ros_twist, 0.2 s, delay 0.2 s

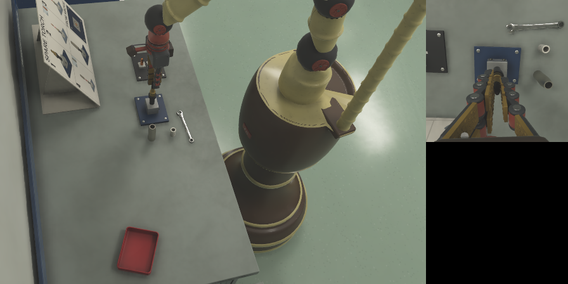R 506 -169 159, -1 0 -100, 9 100 0, 8. Base. Camera 932 759 1432, -33 -43 -84, -90 42 14

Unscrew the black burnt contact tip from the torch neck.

twist: {linear: {x: 0.011, y: -0.013, z: 0.000}, angular: {x: 0.01, y: 0.02, z: 2.24}}
gripper: {position: 0.000}
cmd_vel: {linear: {x: 0.000, y: 0.000}, angular: {z: 0.00}}
